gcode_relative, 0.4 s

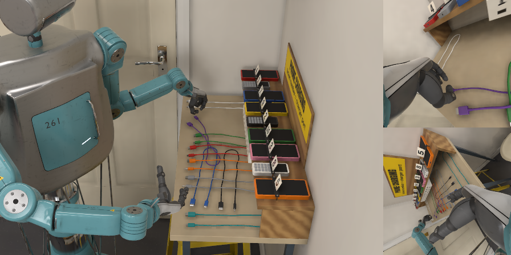R 432 125 201, -59 78 21, 35 48 -80, 96, tips 15 -12 123, 21 106 124, 4 106 125. L 76 649 40, 7 1 -100, 9 -100 0, 6, tips 18 -32 106, 18 -63 108, 7 -43 74. Base. Camera 1148 -593 1072, -55 62 -56, 74 67 0

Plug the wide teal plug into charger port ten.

T2 G91 G1 X23.4 Y-19.1 Z11.3 A-0.6 B-0.7 C-9.2 S7.4
